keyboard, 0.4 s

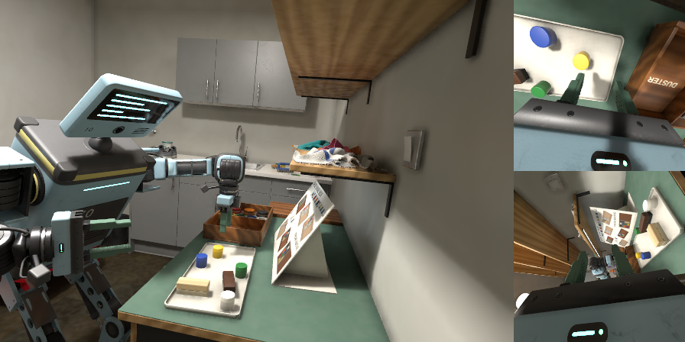R -256 247 558, 87 -1 50, 1 100 0, 44. L -81 356 964, -1 100 1, 16 -1 99, 54. Base. Camera 1259, 1 15 99, 100 -9 0

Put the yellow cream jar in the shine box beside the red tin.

L> a14 f21 s35 e1
